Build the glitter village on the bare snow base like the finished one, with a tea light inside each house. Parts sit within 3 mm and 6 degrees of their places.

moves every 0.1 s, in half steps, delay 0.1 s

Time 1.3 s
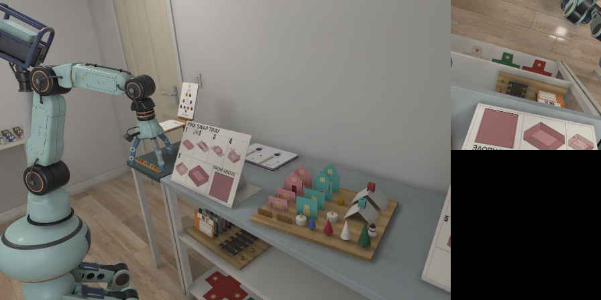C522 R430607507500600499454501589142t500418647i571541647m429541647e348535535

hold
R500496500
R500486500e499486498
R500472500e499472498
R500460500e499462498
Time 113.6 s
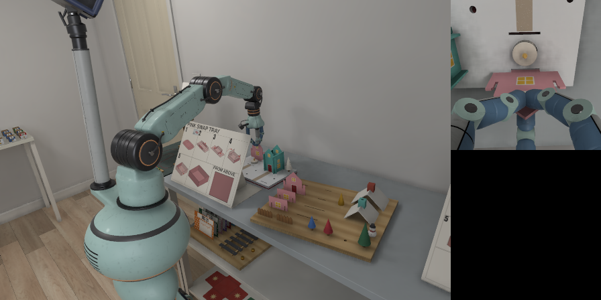C522 R527648627501600501483499599000t500493646i506503646m491505646e477562559

hold
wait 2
R500502500500502500500
R500506500
R500508500
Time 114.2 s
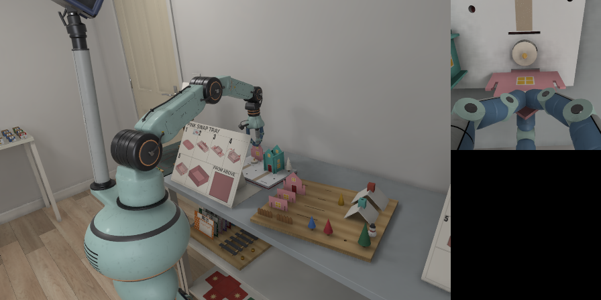C522 R527649627502600501484499599000t500493646i506503646m491505646e477562559

R500510500
R500510500
R497508497503500497500
R494506496506500494500
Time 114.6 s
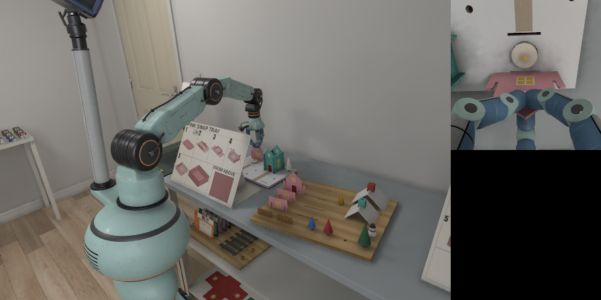C522 R527651627502600501484499599000t500493646i506503646m491505646e477563559

R494502496504500494500
hold
hold
hold
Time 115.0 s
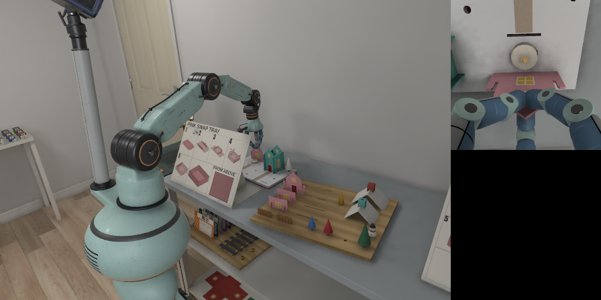C522 R527651627505600504484497599000t500493646i506503646m491505646e476558558

R500502500t500505497i493496496m507496496
Rt500499500i499500500m501500500
R500502500t500498500i502501500m498501500
Rt500496500i504502500m497502500
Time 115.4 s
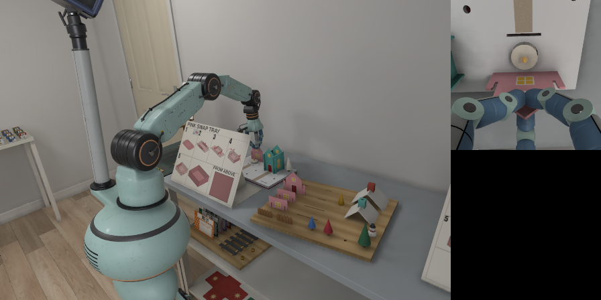C522 R527652627505600504484497599002t500491646i507503647m490506647e476559558

Rt500490500i510506500m491505500
R500498500t500483500i516510500m484509499
R500486500m489506500
R501472497
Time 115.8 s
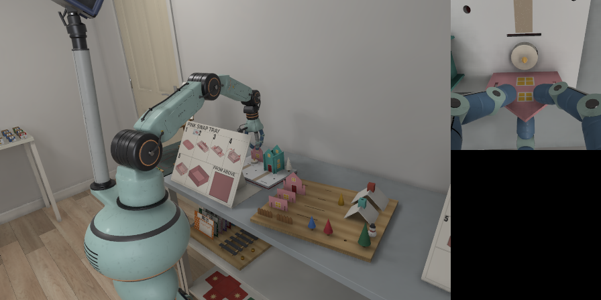C522 R527651627505600504484497599029t500478646i518510646m479512646e476559558

R505460490
R512452479500498500500
R525454456498496501500
R538460432498494501500
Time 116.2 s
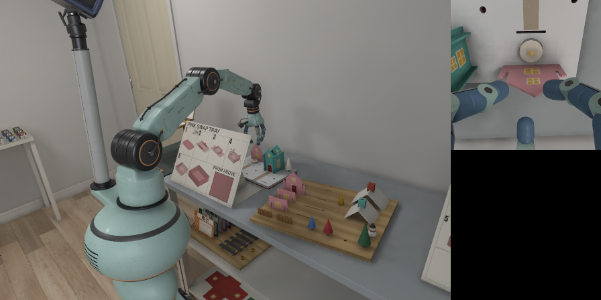C522 R528643623505600504483497598039t500473646i524513646m476514646e476553556

R547472415499492503500
R548482410499492503500
R549492408498492501500
R549496408498492501500
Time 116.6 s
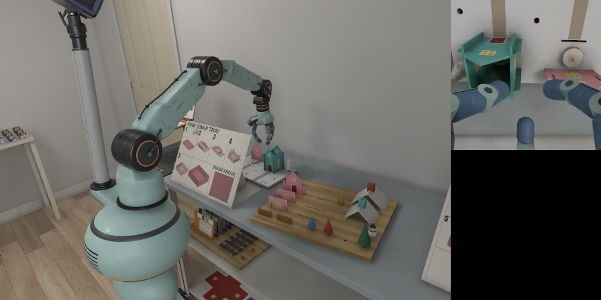C522 R538637605504600504478497597039t500473646i524513646m476514646e480543546

R549498408496494501500
R548500404496494501500
R545500403498492501500
R540500404498492501500
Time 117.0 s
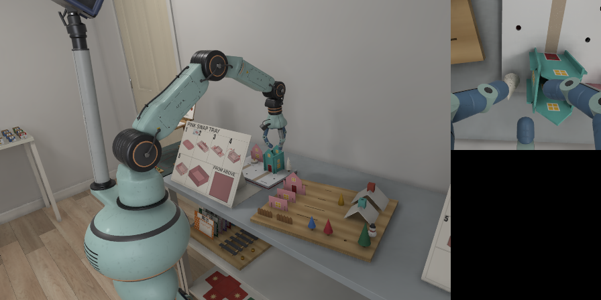C522 R549637584503600502472499596039t500473646i524513646m476514646e485537536

R537498401496492501500
R530500401496492501500
R521500398498492501500
R510502398498494501500
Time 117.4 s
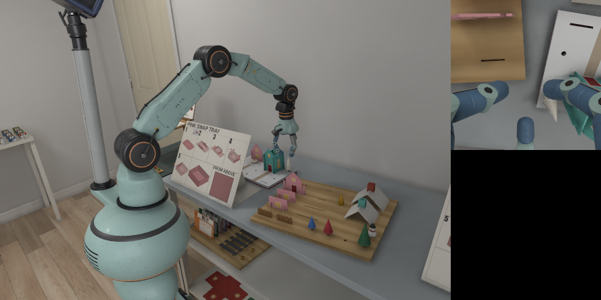C522 R556637562502600501466500594039t500473646i524513646m476514646e488533526

R501508403498494501500
R494516413498494501500
R495526441498496501500
R495532466
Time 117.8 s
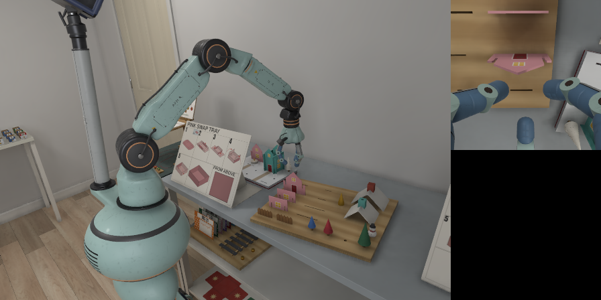C522 R556639542501600501462500593039t500473646i524513646m476514646e489527517

R498522488
hold
hold
hold
R500520500t500504500i496498500m504498500
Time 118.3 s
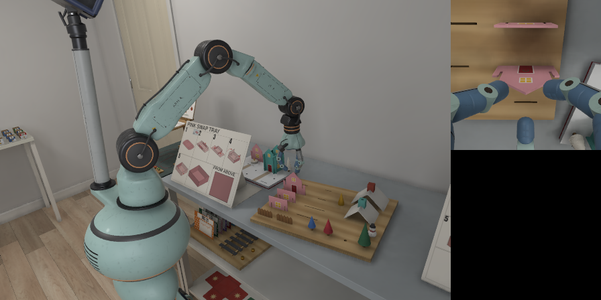C522 R555643540501600500462500592039t500473646i524513646m476514646e490528515

R500540500
R500542500i496498500m504498500
R500532500t500504500i496498500m504498500
R500516500i496498500m504498500
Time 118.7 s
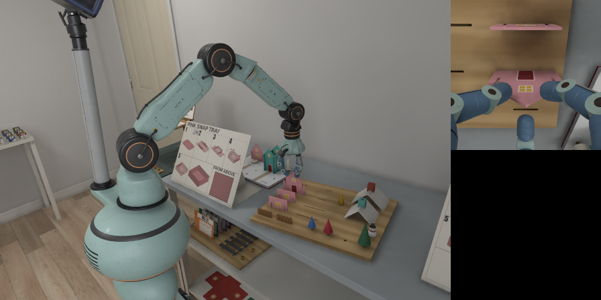C522 R555649540501600500462500592031t500477646i521511646m479512647e492531516

Rt500504500i496498500m504498500
R500500500t500504501i496498500m504498500
Rt500504501i496498500m504498500
Rt500504500i496498500m504497500
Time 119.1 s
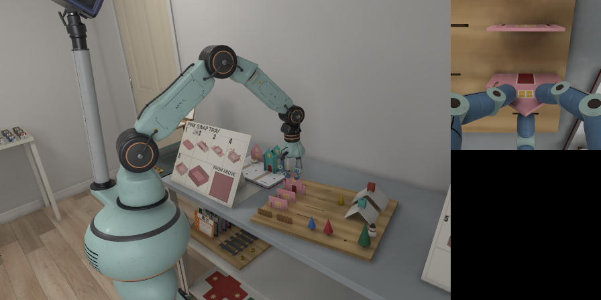C522 R555651540501600500462500592021t500481646i516509646m484509647e493532517

Rt500506500i496498500m504497500
Rt500505500i496498500m505497500
Rt500505500i496498500m505498500
Rt500505500i496498500m505498500
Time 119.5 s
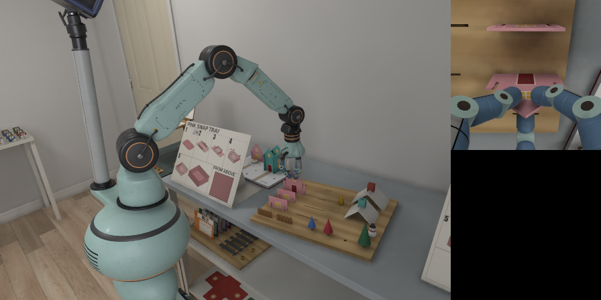C522 R555652540501600500462500592010t500488647i512507647m489506647e493533517

Rt500501500i496497500m501500500
Ri495497500
Ri495497500
R501500502t500505498i497499498m506496497
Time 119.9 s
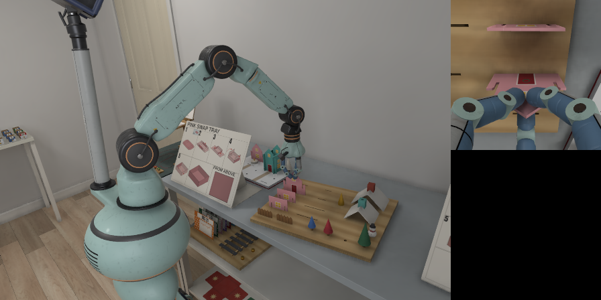C522 R555651540501600500462500592005t500490647i508504647m490506648e493532517

R501496504t500509496i492496494m511493494
R501486504t500512494i487494490m516491490
R501476502i487493491m516491490
R500466500
